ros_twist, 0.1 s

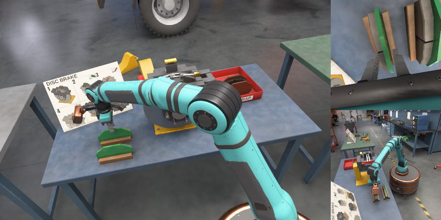R 643 609 111, 0 0 -100, -100 1 0, 30. Base. Camera -136 391 861, 74 -6 -67, -16 -98 -10

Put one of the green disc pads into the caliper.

twist: {linear: {x: -0.002, y: 0.008, z: -0.010}, angular: {x: 0.00, y: 0.00, z: 0.00}}
gripper: {position: 0.030}
cmd_vel: {linear: {x: 0.000, y: 0.000}, angular: {z: 0.00}}
